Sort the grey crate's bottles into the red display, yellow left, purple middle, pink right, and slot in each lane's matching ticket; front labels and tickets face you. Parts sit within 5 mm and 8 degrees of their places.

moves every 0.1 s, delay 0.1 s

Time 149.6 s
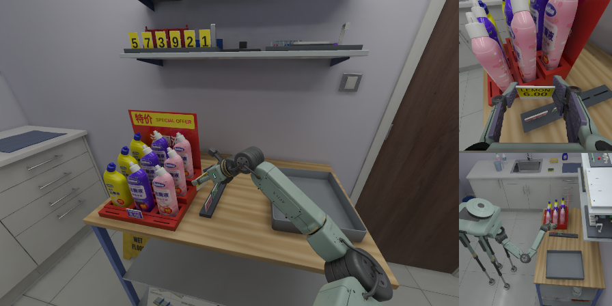C527 R472594387433558546557500582063e571601305

R467501453500513500500e500492502
R463508457500514500500e490492512
R457514464499515500500e479493524
R453519469499515500500e464493534
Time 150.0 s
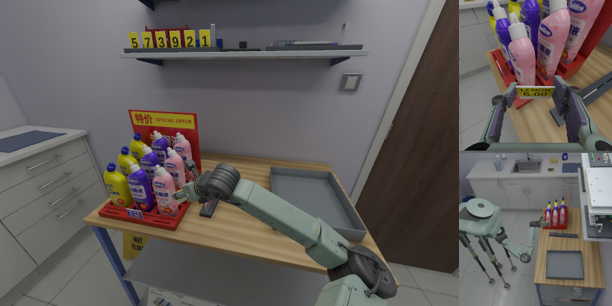C527 R459596368444558559572500569063e572599305

R450519479499516500500
R447516485500517500500
R444512493500518500500
R443507499500519500500
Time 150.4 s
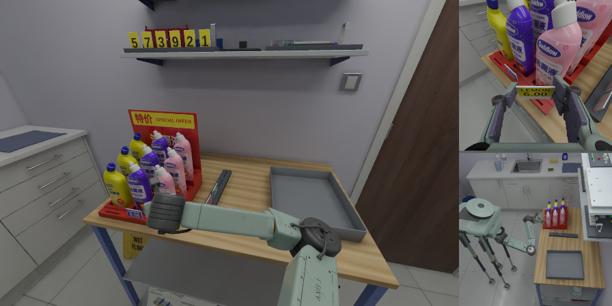C527 R438603360459559570586500551063e553596321

R443503506500519500500e416475530
R441500510500519500500e417457521
R444497514501518500500e421446509
R444495517501518500500e420444499
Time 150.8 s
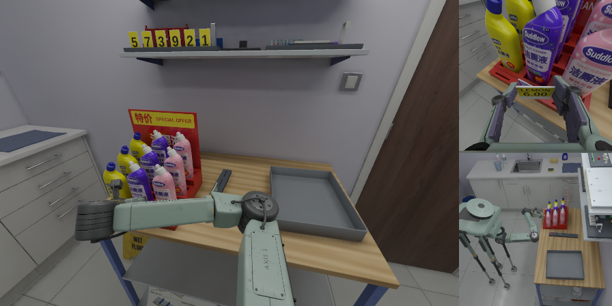C527 R414604362479559578597500526063e519585333

R446497520500518501500e422461491
R446500521499519501500e419479484
R453512521499519501500e424493479
R461521522500519500500e431504475
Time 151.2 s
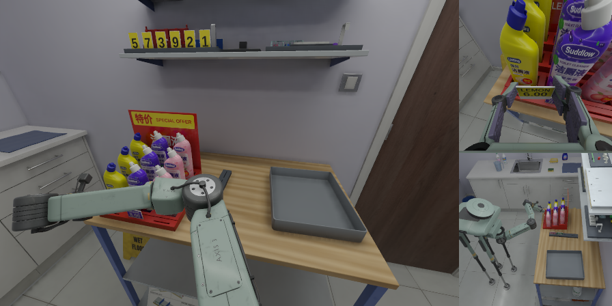C527 R392604370501559581600500499063e485569330

R474528519500515500500
R486530513500510500500
R495521508500505501500
hold
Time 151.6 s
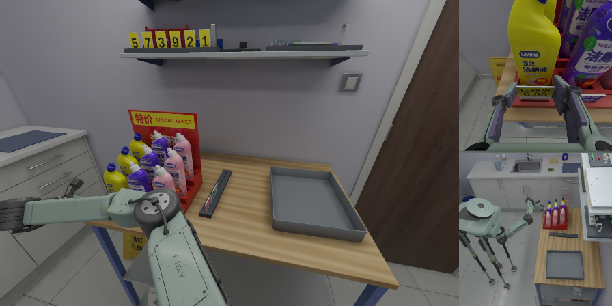C527 R382613376516558580598500480063e462573321

R501502501
hold
hold
hold
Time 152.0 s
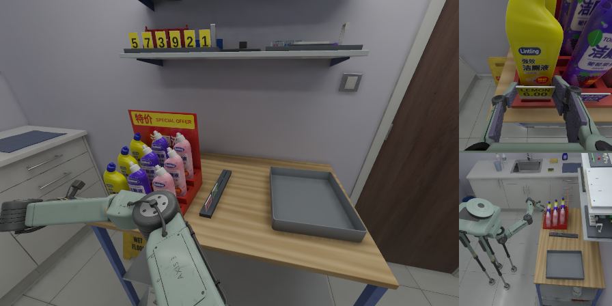C527 R382615377517558579598500479063e461574321

R500502500
R500504500501500500500
R501506500
R501506500501499499500
R500506500
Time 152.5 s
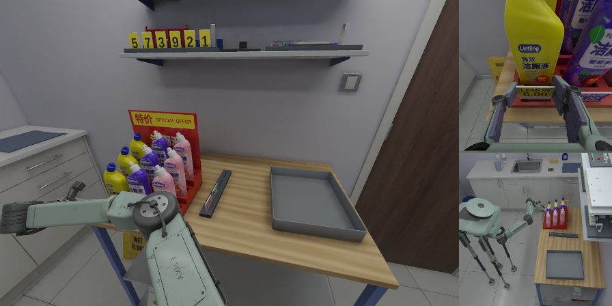C527 R382617377517558580598500479063e461575321

R500506500
R500506500
R500507501
R500506501
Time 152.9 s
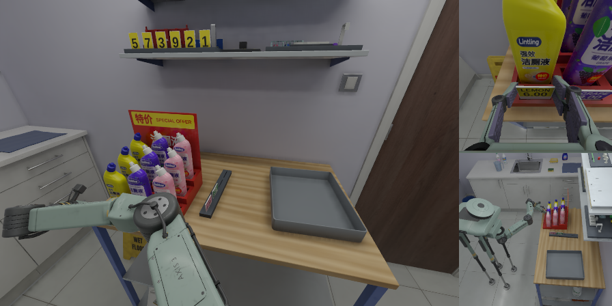C527 R382619377517558580598500480063e461576321

R500506501
R501506501
R501505501
hold
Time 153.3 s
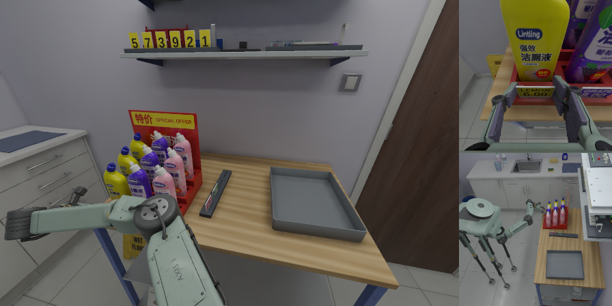C527 R382621377517558580598500479063e461577321

hold
R500502501500500500510
hold
hold
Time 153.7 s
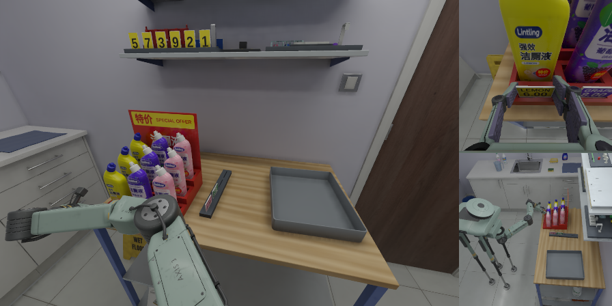C527 R382622377517558580598500480064e461577321

hold
R500497499
R500489494
R501477489500499500500
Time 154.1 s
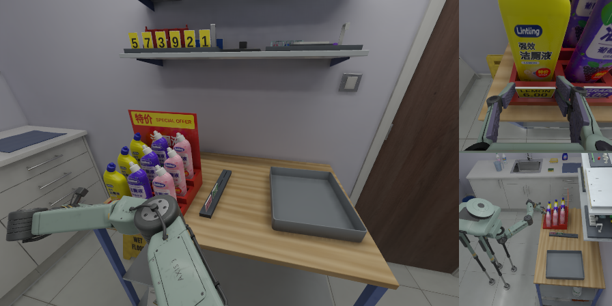C527 R382622377517557580598500480073e461577321

R505465484500496500500
R514459483499493500500
R529462483498489500500
R543469484498485500500
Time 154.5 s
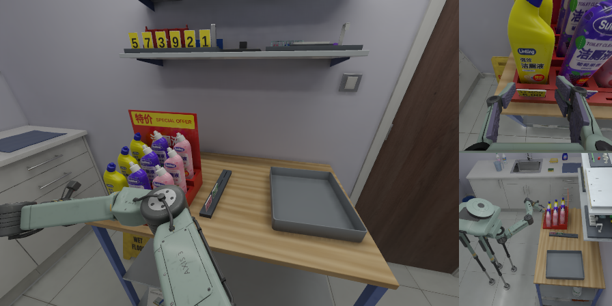C527 R384610371512558581599500485073e467570324

R552480484498483500500
R556488484498483500500
R556495484498483499500
R556498485498483499500
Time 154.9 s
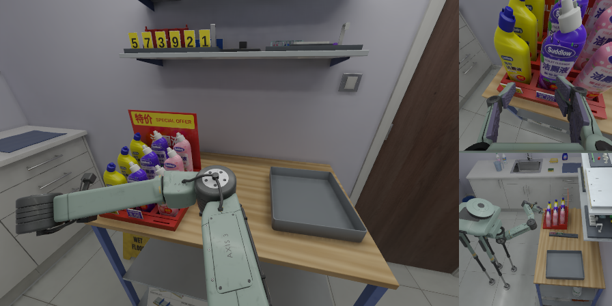C527 R401600365496559581600500505073e497562331

R558499487497482499500
R559501489497482499500
R557502493497481499500
R555503497497480499500
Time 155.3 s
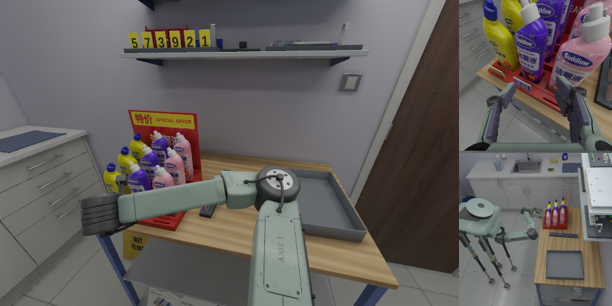C527 R427599358474562575594500533073e531563329

R552504503497479499500
R550505507498479499500
R548504511498479499500
R547503516498480499500
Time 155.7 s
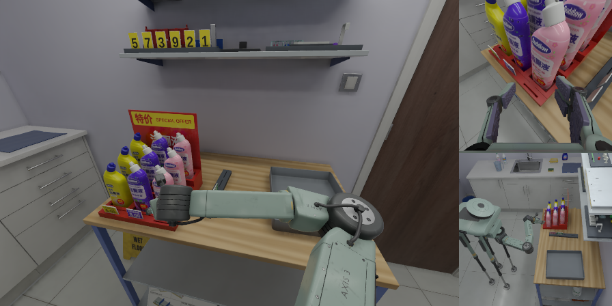C527 R448601359455564562581500559073e565571312

R548500524499480499500
R547498530499481499500
R545499536499481499500
R541503538499480499500
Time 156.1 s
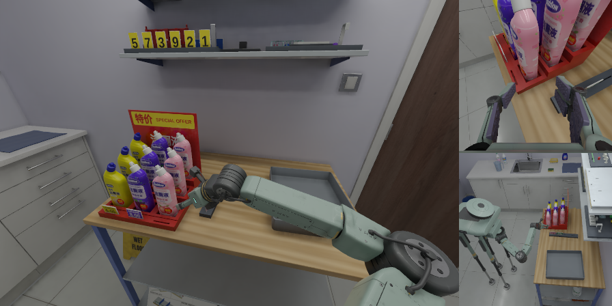C527 R468601368441566546562500579073e581578296

R534509535499479498500
R525513529500480498500
R517514521500483498500
R512512515500487499500
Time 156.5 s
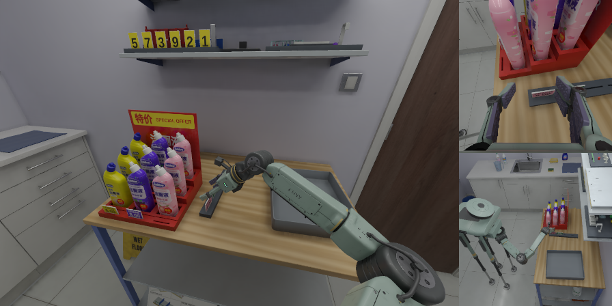C527 R482604382432568527537500593073e579588298

R506507507
hold
R500500500
hold
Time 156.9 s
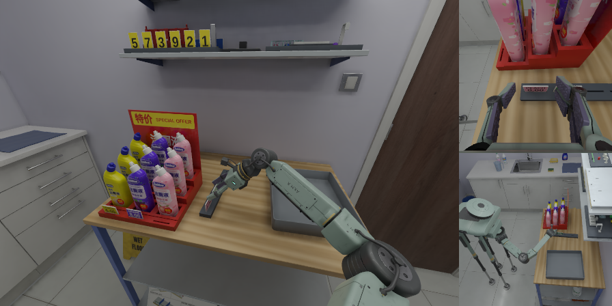C527 R486607386429568518526501597073e576591301

hold
R499502500
R497509501
R493517502
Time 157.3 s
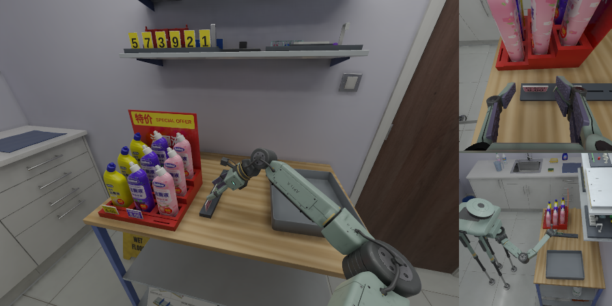C527 R485607386429568519526500597073e576591302

R490524503
R489525503
R490524503
R492520502
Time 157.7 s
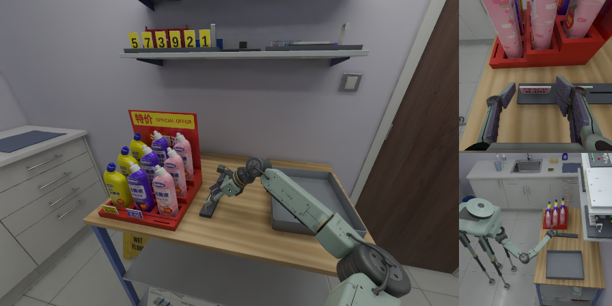C527 R481617387429568519526500597073e575595303

R494515502
R496511501500500499500
R498506501
R499502500
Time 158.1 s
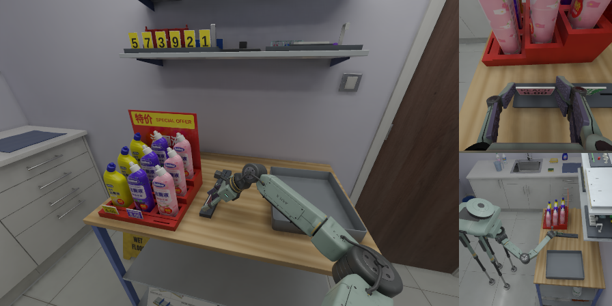C527 R479623388430569519526500597073e573598303

hold
R500500500500500500482
hold
hold
hold
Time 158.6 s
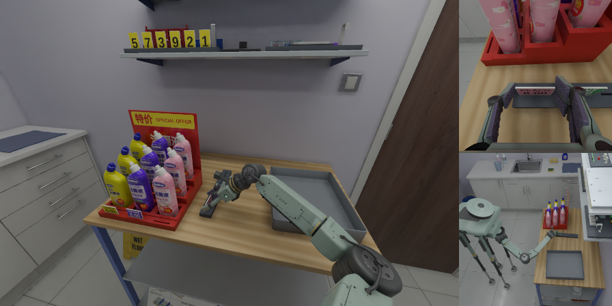C527 R479623388430569519526500597068e573598304

hold
hold
hold
hold
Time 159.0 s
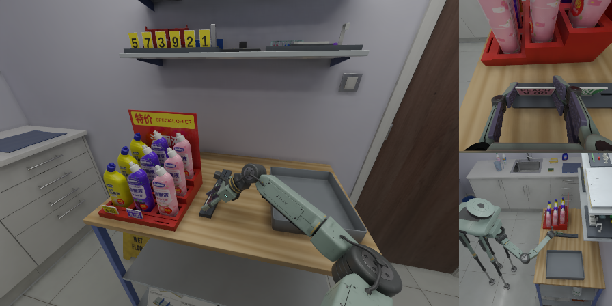C527 R479623388430569519526500597063e573598304

R500491500
R499482499
R496471493500501500500
R490467485500503500500
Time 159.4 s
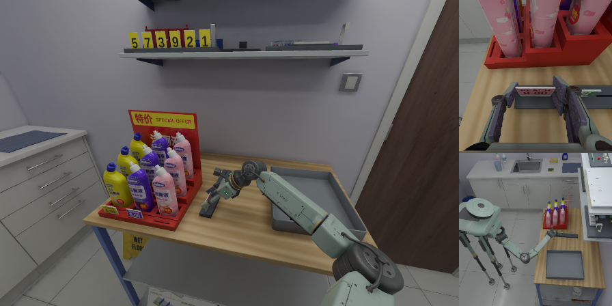C527 R479618387430569519526500597063e573596304

R482467473500508500500
R476472462500512500500
R473479456500515501500
R474483456500518501500e512471486
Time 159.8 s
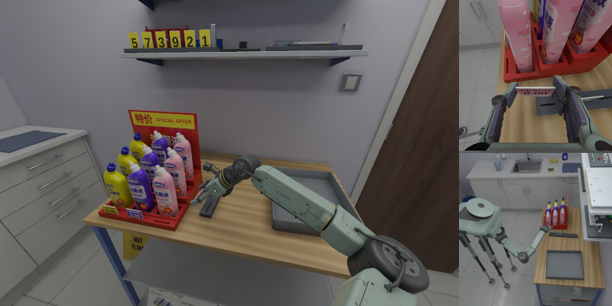C527 R471606375434569528539499592063e577586301

R479489463500520501500e506471491
R485492473500520501500
R490495482499521501500
R494496488499521501500
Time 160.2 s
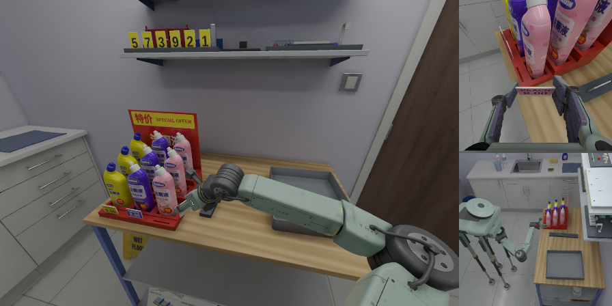C527 R463601361443568546563499578063e580574297

R497498494500521500500
R499499498500520500500
R499500500500521500500
R498501500500521500500
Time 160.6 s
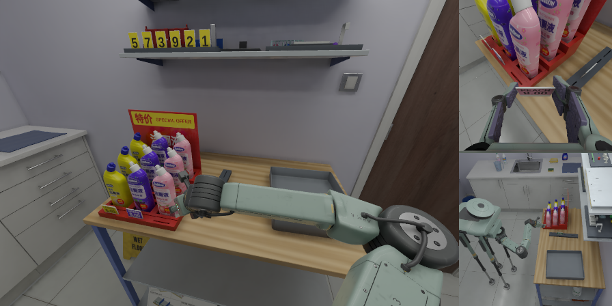C527 R462600359459568560582500557063e576565300

R495501502500522500500
R490502503500522500500
R484503505499521500500
R478504507500521499500
